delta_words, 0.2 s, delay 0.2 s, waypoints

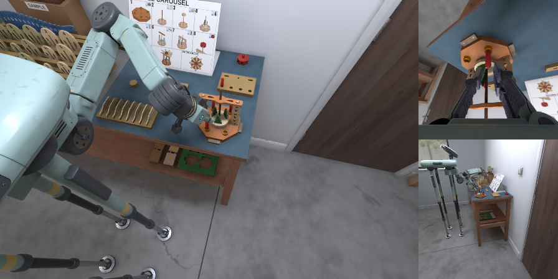R -7 592 438, 37 85 38, -72 0 69, 23. Base. Camera 1541, 0 86 51, 100 0 0

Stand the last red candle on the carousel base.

R left 4 up 39 near 2 tipaway 0 open 3 B500500500
